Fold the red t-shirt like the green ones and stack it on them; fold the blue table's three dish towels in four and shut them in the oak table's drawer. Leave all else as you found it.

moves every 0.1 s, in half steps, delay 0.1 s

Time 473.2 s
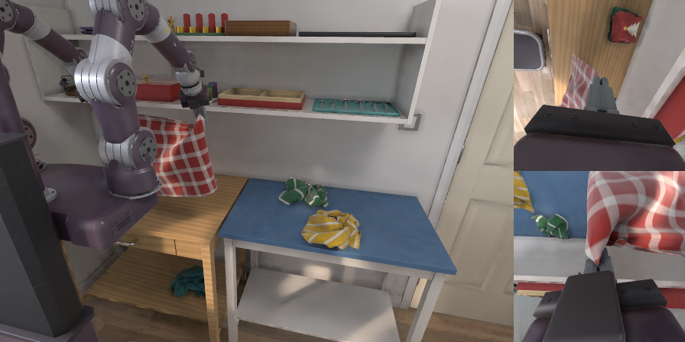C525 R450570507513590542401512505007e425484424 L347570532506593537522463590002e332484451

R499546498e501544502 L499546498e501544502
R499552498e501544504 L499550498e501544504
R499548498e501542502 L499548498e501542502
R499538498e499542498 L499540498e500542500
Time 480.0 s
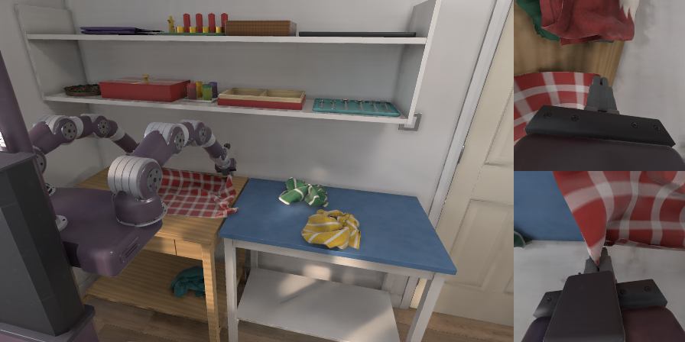C525 R467659579518575564402516509007e442573487 L363659604513573567518431570002e345575511

R501498497
hold
hold
L499498498
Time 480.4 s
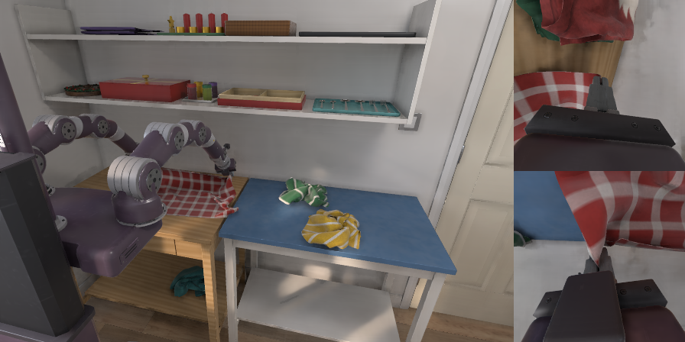C525 R467659579518574564402516509007e442573487 L363659604513572568518431570002e345575511

B501500500
B508500500
B521500499
B533500499
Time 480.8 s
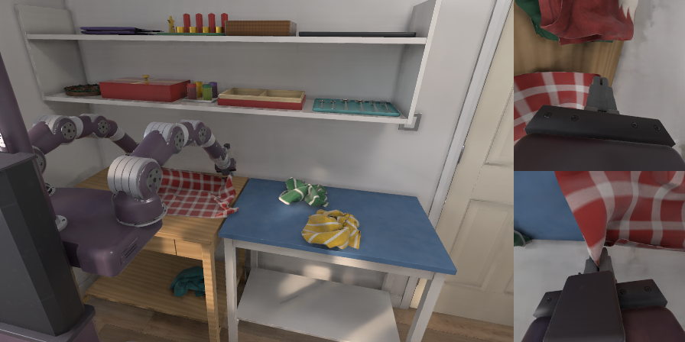C525 R467659579518574565402516509007e443573489 L363659604513572568518431570002e345575512

B539500499
B537500499
B528500499
B513500499
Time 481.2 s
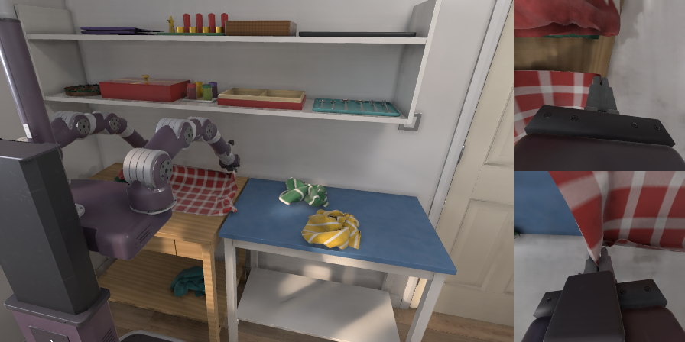C525 R472660596518575564402516509007e446574503 L368660621514572568518431570002e349575527

hold
hold
hold
hold
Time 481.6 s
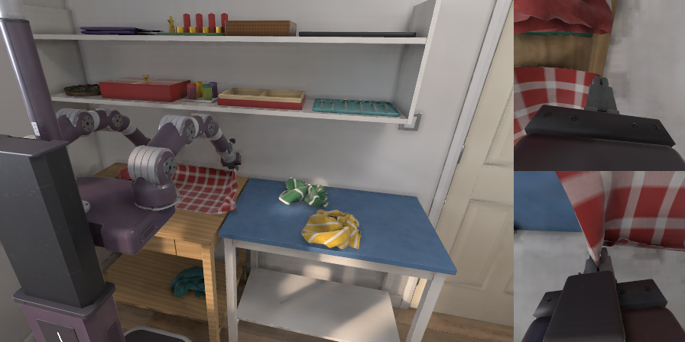C525 R473658597519574565402516509007e447572506 L368658622514572568518430569002e350574530

hold
hold
hold
hold
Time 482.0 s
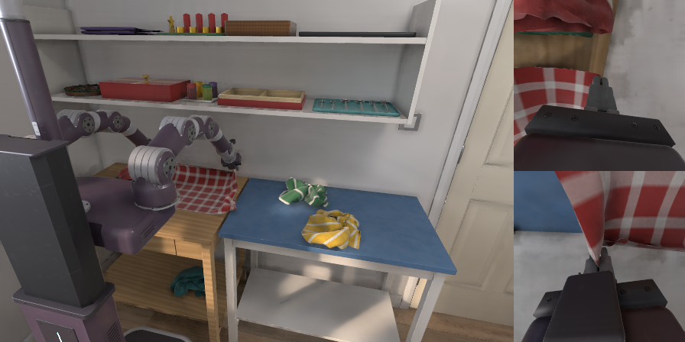C525 R473659598518574564402516509007e447573506 L369659623514572568519431570002e350575530

hold
R499498498
R499496496 L499496498
R497482484 L497480484
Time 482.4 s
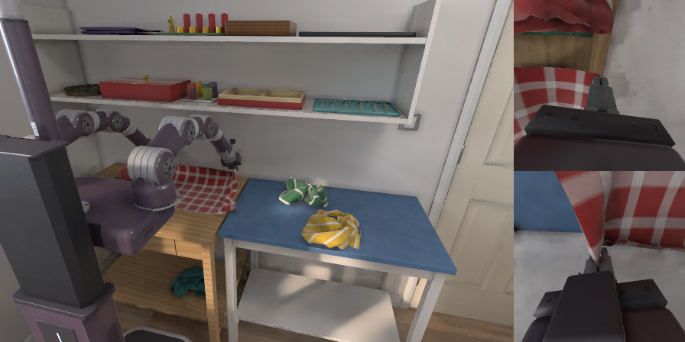C525 R473659597518574564402516509007e447573506 L369659623514572568518431570002e350575530

R495464470502500499500 L492462469
R492456461504500499500e499472492 L489454459e496436489
R490456457e496486482 L488456456e498436488
R490460455501500497500 L489460457
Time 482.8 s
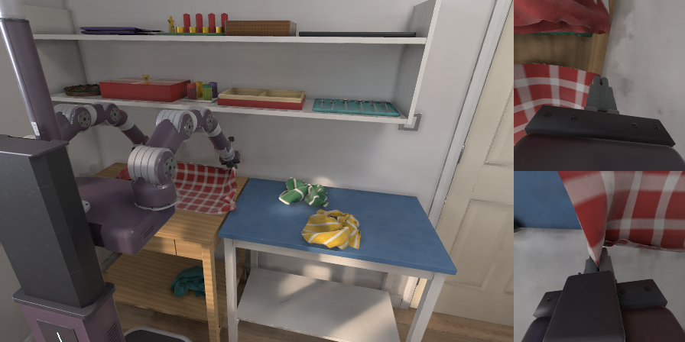C525 R471653593519573566402516509007e446565503 L367653618514572568518430569002e349565528

R489464453501500497500 L490466457
R491466452 L489464453
R491466451 L488464449
R489466445 L485466446
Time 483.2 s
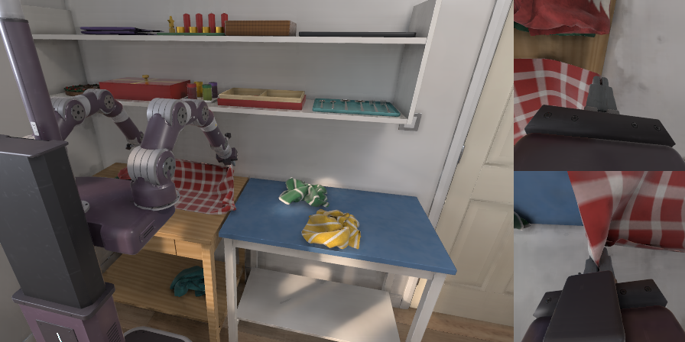C525 R469646585519572567402517509007e444556495 L365646610514572568518430569002e348552523

R488470443 L484470444
R488476443 L487474445
R489484445 L487482447
R490492449 L487492447500498500500
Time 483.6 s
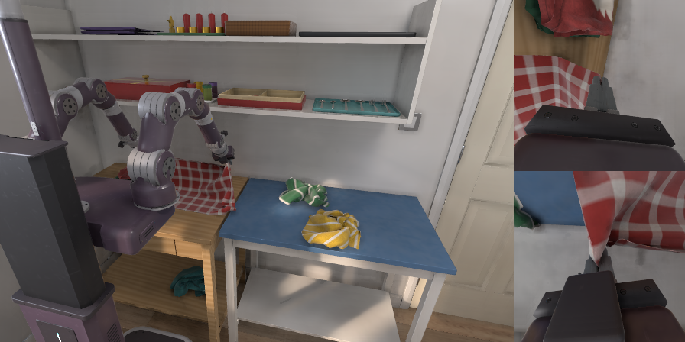C525 R466639572519572567402518509007e442546487 L362639597514572568518430569002e346542517

R491500451502500499500 L488500449
R490506449 L488506449502500499500
R490508449501502497500 L486508450
R489510453501502497500 L487510454502500499500
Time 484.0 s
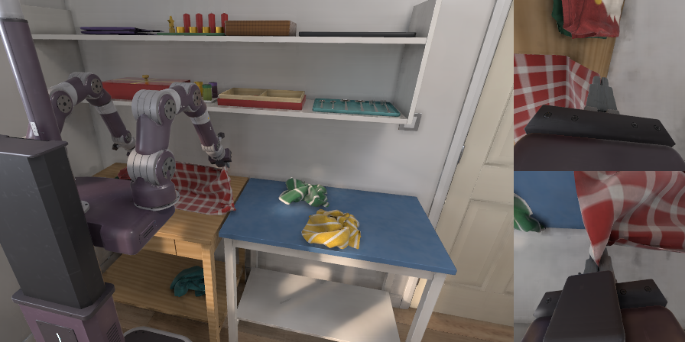C525 R464638562519571568402518509007e441541482 L360638587513571569518430569002e346538513

R490512455 L488510456
R490512457502500499500 L489512457502500499500
R491514459 L490514457
R492518461503500497500 L491518459504500501500
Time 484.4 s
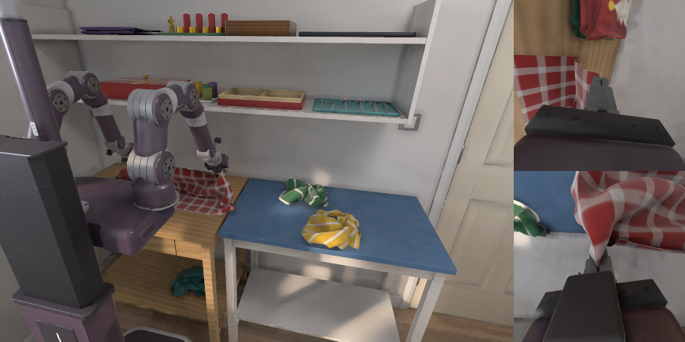C525 R462641551520570569402518510007e440540478 L357641577514570570518429568002e345537510

R492520463503500497500 L490520461504500501500
R490526463504502499500 L490526463504500499500
R492530467504502499500 L491530465504500499500
R494536468505500496500 L492536467506500500500
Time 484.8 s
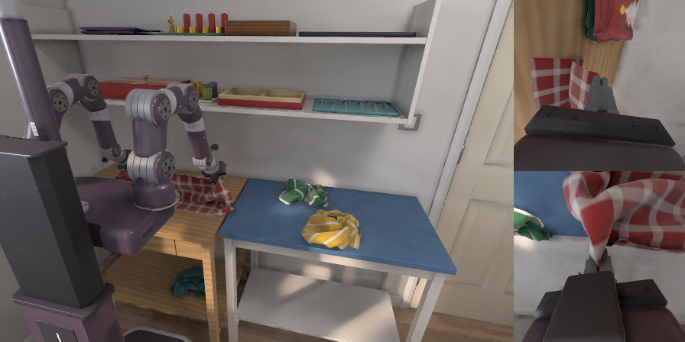C525 R460645544521568570402519510007e440542477 L356645569513568572518427566002e345540510

R494538468505500496500 L492538469
R492540469504500499500 L493540471504500499500
R493540471504500499500 L493540473506498498500
R493542473500500500500 L494542475508498498500
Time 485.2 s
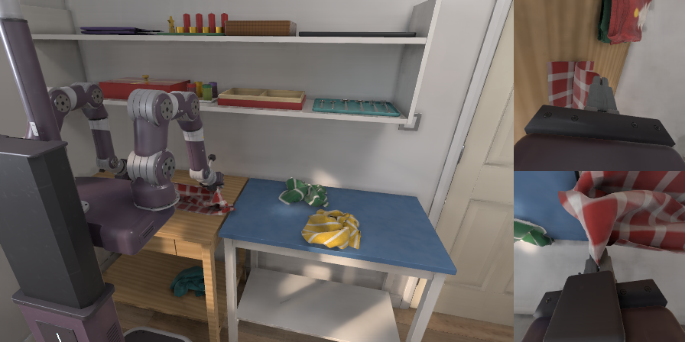C525 R458654537522565572403520511007e440549478 L354654562514566574518425563002e345548513

R494542475496500501500 L495544478508500499500
R494544475494502500500 L493550479508500499500
R495544477492502501500 L495552478510500499500
R495548477492500502500 L496556482510500499500
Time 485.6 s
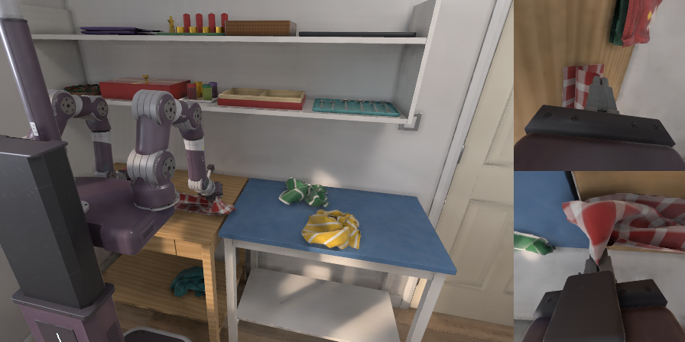C525 R457664532522567571403520511007e441556480 L353664558514561578517421559002e345561516

R496548480492500502500 L495556485510500497500
R498532486 L496536489506500498500
hold
hold
